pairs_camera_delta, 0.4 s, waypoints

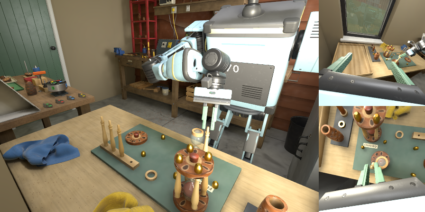R 159 64 554, -10 99 6, -95 -12 28, 15. L 638 -68 347, -82 49 -29, -50 -38 78, 110. Base. Camera 1230, -1 -91 -40

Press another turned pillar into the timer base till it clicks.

R: position x=-39 y=-27 z=-9 rotation rx=+0.0 ry=+1.3 rz=+0.6 grip=+10 | L: position x=+0 y=+0 z=+0 | base forward=+0 left=+0 turn_left=+0.0
